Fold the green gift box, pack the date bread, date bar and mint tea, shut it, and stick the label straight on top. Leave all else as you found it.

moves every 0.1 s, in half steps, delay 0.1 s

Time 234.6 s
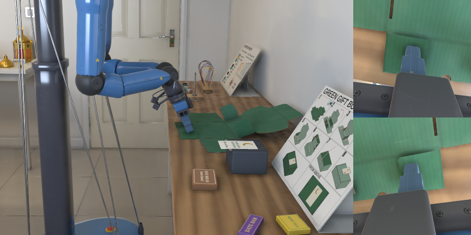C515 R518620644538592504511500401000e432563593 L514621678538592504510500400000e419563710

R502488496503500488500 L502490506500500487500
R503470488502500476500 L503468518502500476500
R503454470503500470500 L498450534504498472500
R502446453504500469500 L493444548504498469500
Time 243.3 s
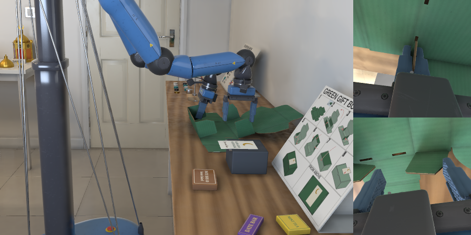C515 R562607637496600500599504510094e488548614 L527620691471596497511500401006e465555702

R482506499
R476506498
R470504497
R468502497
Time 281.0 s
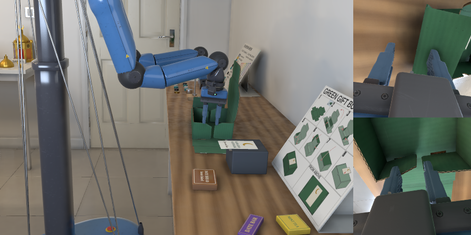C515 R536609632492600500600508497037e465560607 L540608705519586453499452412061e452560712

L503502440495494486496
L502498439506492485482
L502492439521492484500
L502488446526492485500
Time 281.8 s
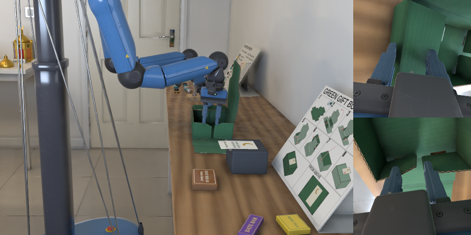C515 R536609632492600500600508497037e465560607 L539606684538585463498461408049e437563706

L504502499
hold
hold
L511508492514498492507
L516514485529496486512
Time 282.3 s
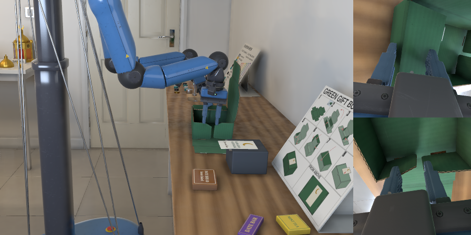C515 R536609632492600500600508497037e465560607 L539606684538584463498460408048e437563706

L516522485532496486500
L519528488529496486503
L521538494526498485500
L520542503522498486478
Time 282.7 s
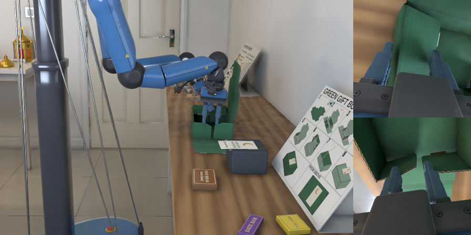C515 R536609632492600500600508497038e465560607 L542610682549586483498482402060e435563705

L517542510516498491500
L514536512511500494467
L508528511509500496500
L506522508508500497490
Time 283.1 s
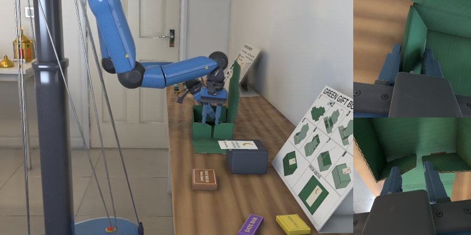C515 R535609632493600500600507497038e465560607 L545617685556583496498496400030e435563704

L504516509504500499490
L506510508503498500490
L505506506
L506504505501500502492
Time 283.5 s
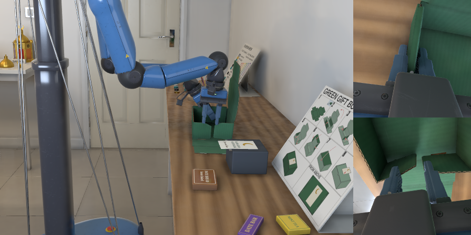C515 R535609632492600501600508497038e465560607 L545618687557582498498500400016e434563705

R495530494
L505504504503500500496
L505508504
L505512504
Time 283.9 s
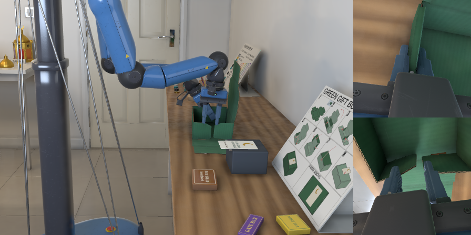C515 R535609632492600501600508497038e465560607 L545619687557582498497500400014e434564705

R495528494 L505518504
R495526494 L505524504
R496524495 L505528504
R496520495 L502532503
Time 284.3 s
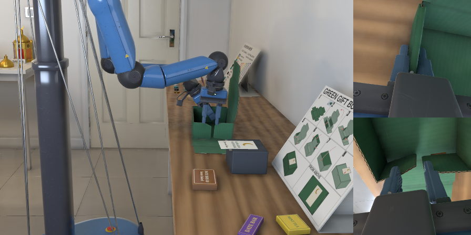C515 R535609632493600501600507497038e465560607 L545619687558581498497500400014e434563705

R496516495 L502534503500500503500
R496512495 L502534503
R498510497 L504536502
R499510498 L504536502
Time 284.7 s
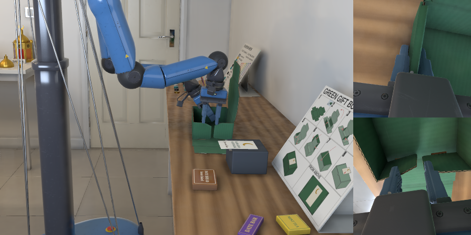C515 R535608632492600501600508497040e465560607 L545620687557582499498500400014e435563704

R500510500 L504536502
L504534502
hold
hold
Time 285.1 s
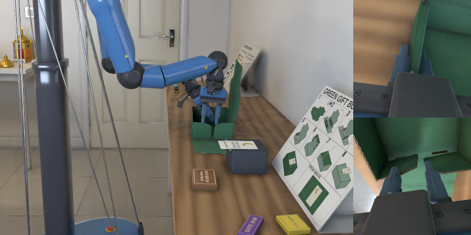C515 R535608632492600500600508497040e465560607 L545621687556583499498500400014e435563704

hold
hold
L504514502499500498512
R502506499500500500500 L504498499
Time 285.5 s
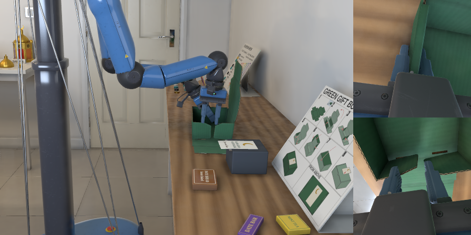C515 R535608632492600500600508497040e465560607 L545621687556583499498500400013e435563704

R502496499500500493500 L504492499
R503482498501498484500 L504486499
R498460494500498473500 L500466500
R492448486499500466460 L497444500
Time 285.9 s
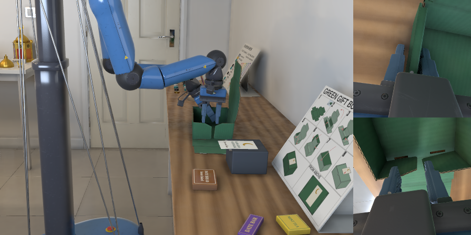C515 R536607631497600500600503498040e462561606 L546619687556583499498500400025e434564704

R486460471500506477500 L497430500
R485480454500514493500 L499426496500500503500
R489494438501534502500 L496440475501500522500
R493498430504554505500 L491462452503500540540
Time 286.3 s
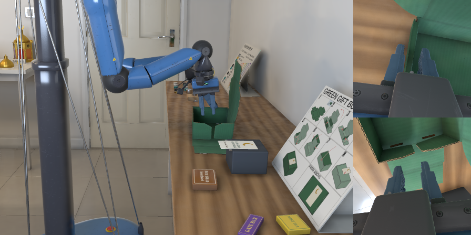C515 R533598625514599500599486493022e452563603 L545605687556583498498500400025e434563704

R498504427505562506500 L486504435502500549540
R500510427504562505500 L482550433500500550540
R503516430504562505500 L482576449500500550540
R505522434504564505500 L483582470500500547540
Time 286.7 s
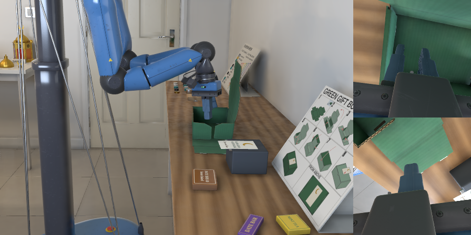C515 R532598609510600498586490450000e450563600 L542605674526597500498500400025e451560698

R509532438504564505500 L489572486500500533532
R510542443504562505500 L495558494500500517500
R511548452504562505500 L497538500
R513554460502564503500 L497520500
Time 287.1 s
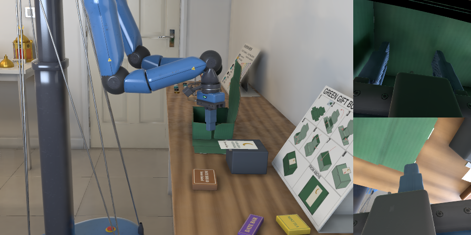C515 R534606595504600498553496415000e453563599 L540621670500600500498500400070e464555694

R511556472502562503500 L500510500
R508554484504558502500 L500508500
R508544491504542502500 L500510500
R508534497501522502500 L500512500
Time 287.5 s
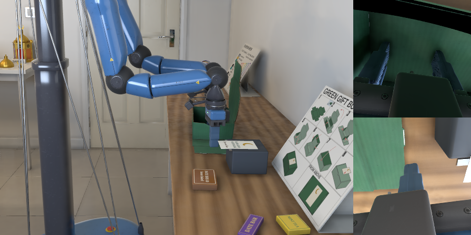C515 R536616589501600499513499401000e456562597 L540624670500600500498500400070e464555694

R504520499 L498516501
hold
R501502502500500500500 L498518501
hold
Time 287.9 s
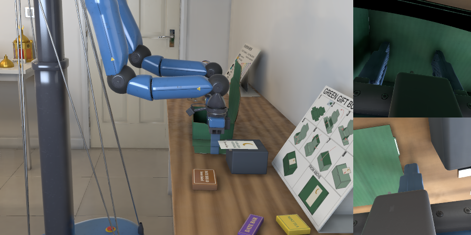C515 R537622588500600500498500400000e458562597 L540624670500600500498500400070e464555694

hold
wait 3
R507502500
hold
R504502499
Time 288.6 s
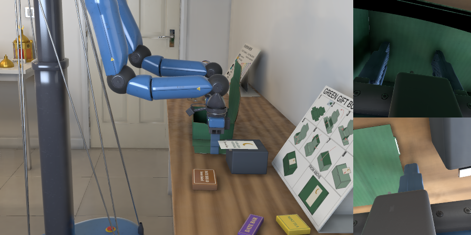C515 R537622588500600500498500400000e458562597 L540624670500600500498500400070e464555694

hold
hold
R503508500
R503514500500502500500
R502514503
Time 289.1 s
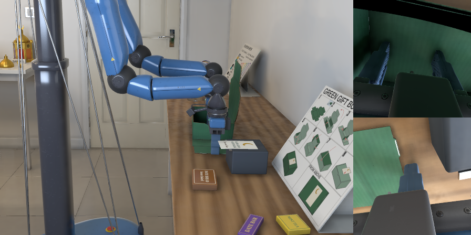C515 R537623588500600500498500400000e458562597 L540624670500600500498500400070e464555694

R502510506
R504506509
R504504512
R502504513
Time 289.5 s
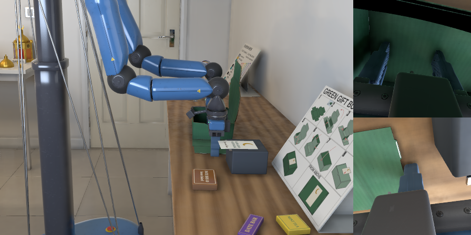C515 R537625589500600500497500400000e458562597 L540624670500600500498500400070e465555694

R501502512
R502500513
R502494513
R504484515
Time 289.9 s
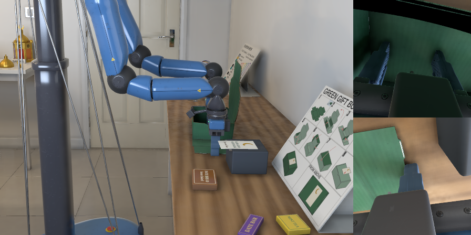C515 R537625590500600499497499400000e458562597 L540624670500600500498500400070e464555694

R503478518
R503472520
R503468520
R502470526
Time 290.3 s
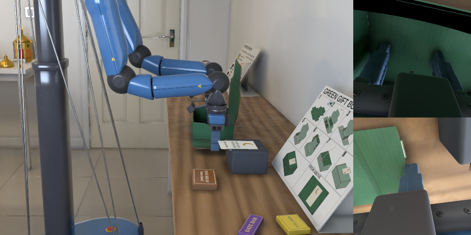C515 R537620591500600499497499400000e458562598 L540624670500600500498500400069e465555694

R503472530
R502476533
R503482528
R503498498
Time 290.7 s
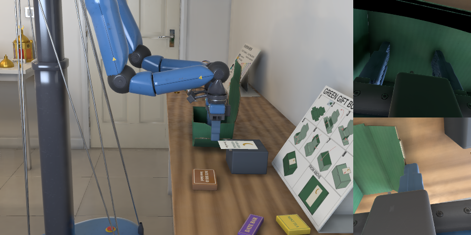C515 R537612596500600499497499400000e458562598 L540624670500600500498500400069e465555694

R501514464
R502528453
R501540462
R502546479
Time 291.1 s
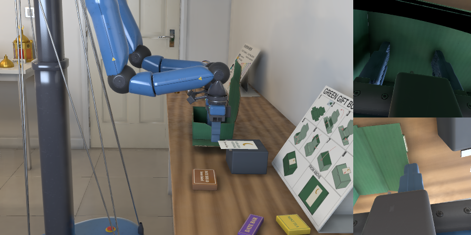C515 R537614591500600500497500400000e458562597 L540624670500600500498500400069e464555694

R502546496
R503532508
R504516515
R503504518
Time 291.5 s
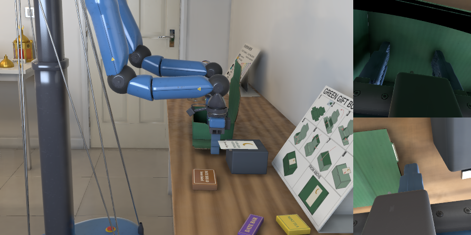C515 R537623589500600500497500400000e458562597 L540624670500600500498500400069e464555694

R502494519501500502500
R502472523510500500500
R503452530522500499516
R504450535525500496500
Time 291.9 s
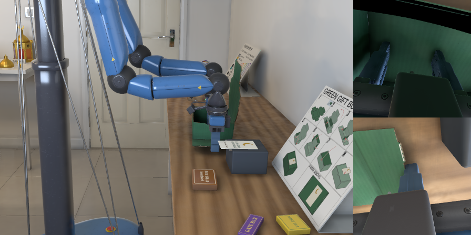C515 R537620592500600503497503400000e458562597 L540624670500600500498500400069e465555694

R502460533524502495500
R503478520516502495500
hold
hold
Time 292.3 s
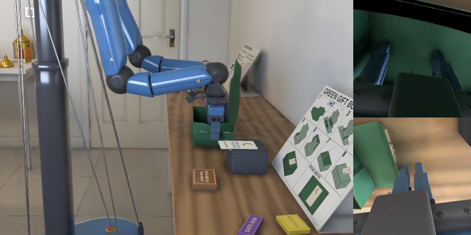C515 R537611598504598518497518402016e457562597 L540624670500600500498500400069e465555694

hold
hold
hold
R504500522504500505493
R504496542508498507484
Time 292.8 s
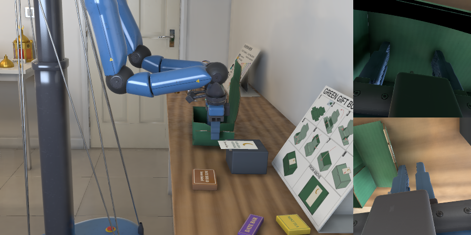C515 R537611599504598519497519402016e457562597 L540624670500600500498500400069e465555694

R503498550508498504500
R503508548
R503526528496500501500
R502542506487500502500
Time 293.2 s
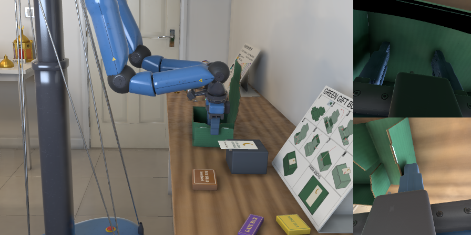C515 R538611608501597523497523403000e458562598 L540624670500600500498500400069e464555694

R504546495481500502500
R504542492478500501500
R502534493480500500500
R503528498483500500500
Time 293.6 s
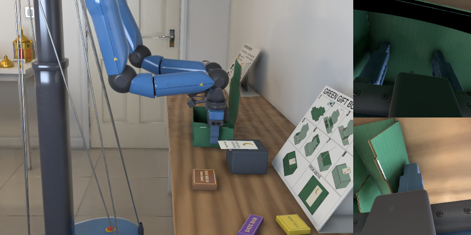C515 R538620608500600508497508400000e458562599 L540624670500600500498500400069e465555694

R501522502488500501500
R502518503494500499500
R502516506497500500500
R503516510
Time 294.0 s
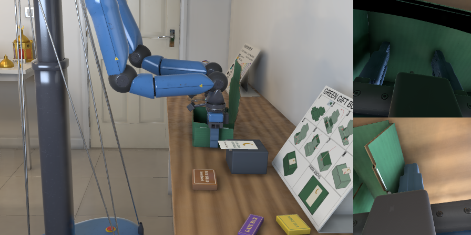C515 R538623607500600500497500400000e459562600 L540624670500600500498500400069e465555694

R502514513
R504512515
R504506515
R504500515
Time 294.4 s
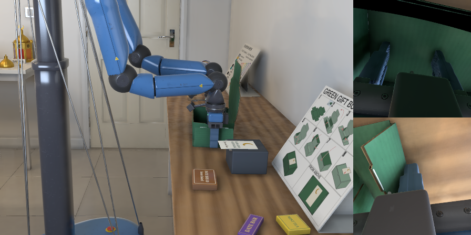C515 R538624608500600499497499400000e459562601 L540624670500600500498500400069e465555694

R503492518
R503484518
R504478515
R503476518
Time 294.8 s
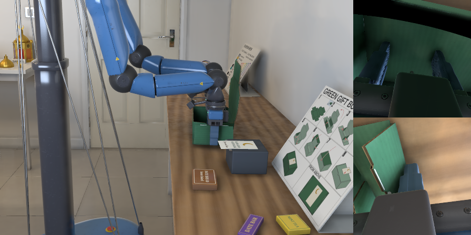C515 R538622609500600498497498400000e459562601 L540624670500600500497500400069e465555694

R504474519
R504474522
R504474525
R505474526
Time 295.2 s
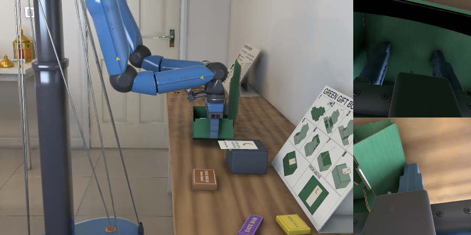C515 R538615611500600498497498400000e459562601 L540624670500600500497500400069e465555694

R504476532
R504480535
R504486539
R505492544503500500500
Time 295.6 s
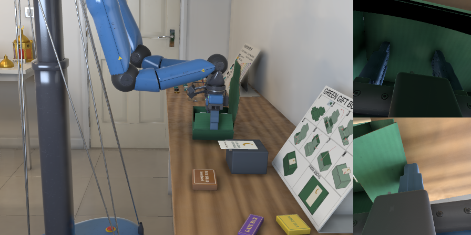C515 R538609617500600499497499400000e460561603 L540624670500600500497500400069e465555694

R505500544
R504506539
R504512532
R504518522503500500510
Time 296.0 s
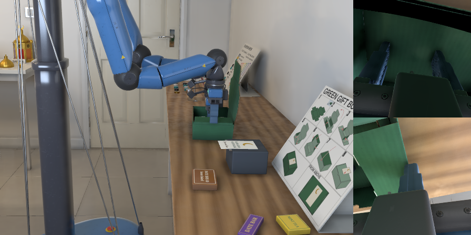C515 R538606625500600499497499400000e462561605 L540624670501600500497500400069e465555694

R503520498513500498509
R502518473524500492528
R502514449532502489500
R501510434535502486540
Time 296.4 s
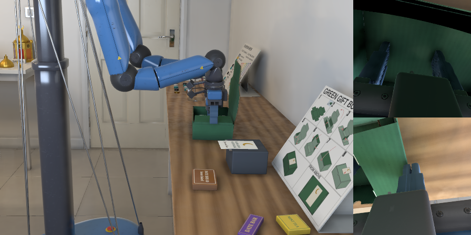C515 R538606624504600509497509400001e460561603 L540624670501600500497500400069e465555694

R503508430538504484540
R502504436535506484500
R501500462522504489500
hold
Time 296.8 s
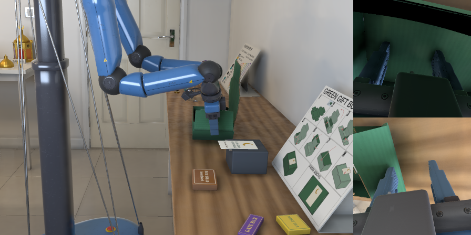C515 R538607609515592535497536407052e451563598 L540624670500600500497500400069e464555694

R504502499
hold
hold
hold
R503506528514504495512
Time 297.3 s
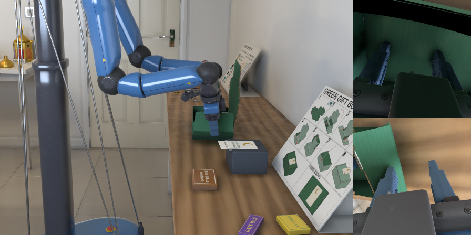C515 R538607608517591538497539408052e450563597 L540624670500600500497500400069e465555694

R504510555527506490514
R503510560523506488500
R504506559514506489500
R503502560503508488496
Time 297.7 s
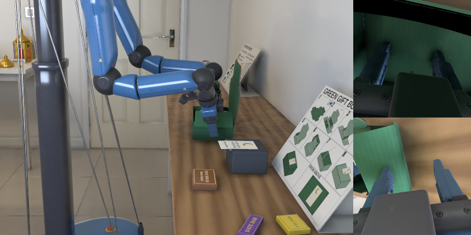C515 R538608615523585548497550414066e445564598 L540624670500600500497500400069e465555694

R503498560494508485483
R503494560479508486500
R504490555473508488500
R505492534481504492500
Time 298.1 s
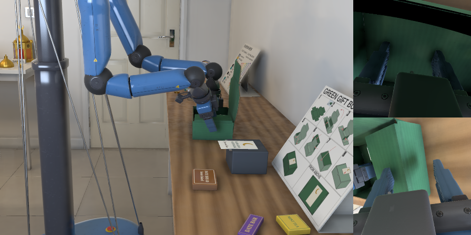C515 R538607630537583543497547412059e438564599 L540624670500600500497500400069e465555694

hold
hold
hold
R503502500
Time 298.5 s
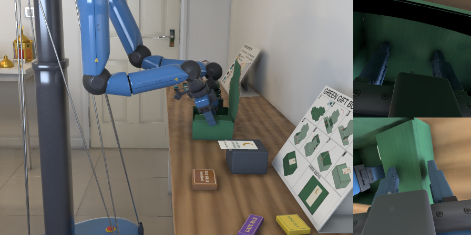C515 R539606634540584535497540408049e437564598 L540624670500600500497500400069e465555694

hold
hold
R509508508485502494507
R513514518470504487512
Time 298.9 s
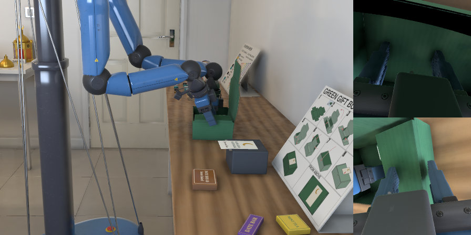C515 R539606634540584535497540408049e437564598 L540624670500600500497500400069e465555694

R516522515468504487500
R520530510470504487503
R520536503473502488500
R518540497478502487478
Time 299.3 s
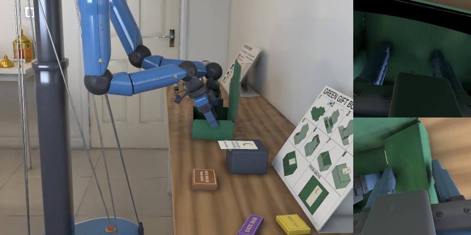C515 R541610637549586514496518402061e439564598 L540624670500600500497500400069e465555694

R516540491484500489500
R514540495492498496481
R511534492493500498500
R508524491493500498490
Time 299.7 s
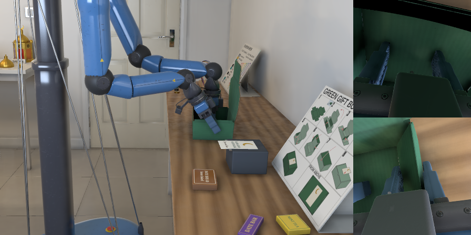C515 R543616634556583501497504400030e440564599 L540624669501600500498500400069e465555694

R506516491494502499490
R507510492497502500490
R507508492
R506504495500502500492
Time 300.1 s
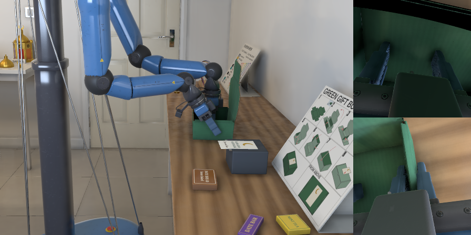C515 R544618632557582499497500400017e439564598 L540624669500600500498500400069e465555694

R506504495
R506504495497500500496
R506508495
R505512496
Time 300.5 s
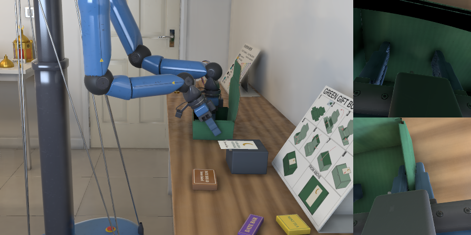C515 R544618632557582499497500400014e439564598 L540624669500600500498500400069e465555694

R505518496
R505524496
R505530496
R505532496500502503500
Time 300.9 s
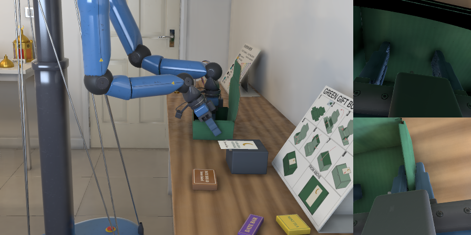C515 R544618632558581499497500400014e439564598 L540624669501600500498500400069e465555694

R505532496
R505534496
R505534496
R505536496500500500500
